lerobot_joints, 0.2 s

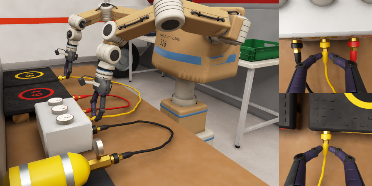R joints 109 51 -123 79 -59 7 -151, 498 -453 61, 26 0 -97, 1 -100 0, 15, tips 0 -16 145, 0 16 146. L joints 107 2 -124 72 -57 10 -107, 523 126 61, 26 1 -97, 0 -100 -1, 15, tips 0 15 145, 0 -16 146. Torso joints 471. Base. Camera 766 900 448, -45 -82 -35, -88 48 1
{"right_j1.pos": 108.8, "right_j2.pos": 51.4, "right_j3.pos": -123.1, "right_j4.pos": 79.4, "right_j5.pos": -58.9, "right_j6.pos": 6.7, "right_j7.pos": -151.1, "right_grip.pos": 12, "right_thumb_x.pos": 0.0, "right_thumb_y.pos": -15.7, "right_thumb_z.pos": 145.4, "right_index_x.pos": 0.0, "right_index_y.pos": 15.6, "right_index_z.pos": 146.2, "left_j1.pos": 107.2, "left_j2.pos": 2.0, "left_j3.pos": -124.4, "left_j4.pos": 72.4, "left_j5.pos": -57.4, "left_j6.pos": 10.1, "left_j7.pos": -106.7, "left_grip.pos": 12, "left_thumb_x.pos": 0.0, "left_thumb_y.pos": 15.4, "left_thumb_z.pos": 145.3, "left_index_x.pos": 0.0, "left_index_y.pos": -16.1, "left_index_z.pos": 146.2, "t1.pos": 471.5, "forward.pos": 0.0, "left.pos": 0.0, "turn_left.pos": 0.0}

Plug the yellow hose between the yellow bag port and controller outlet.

{"right_j1.pos": 108.7, "right_j2.pos": 51.3, "right_j3.pos": -123.2, "right_j4.pos": 79.2, "right_j5.pos": -58.8, "right_j6.pos": 6.8, "right_j7.pos": -151.2, "right_grip.pos": 13, "right_thumb_x.pos": 0.0, "right_thumb_y.pos": -16.7, "right_thumb_z.pos": 145.3, "right_index_x.pos": 0.0, "right_index_y.pos": 16.7, "right_index_z.pos": 146.1, "left_j1.pos": 107.2, "left_j2.pos": 2.0, "left_j3.pos": -124.5, "left_j4.pos": 72.1, "left_j5.pos": -57.3, "left_j6.pos": 10.2, "left_j7.pos": -106.8, "left_grip.pos": 14, "left_thumb_x.pos": 0.0, "left_thumb_y.pos": 17.6, "left_thumb_z.pos": 145.2, "left_index_x.pos": 0.0, "left_index_y.pos": -17.1, "left_index_z.pos": 145.9, "t1.pos": 471.4, "forward.pos": 0.1, "left.pos": 0.0, "turn_left.pos": 0.0}
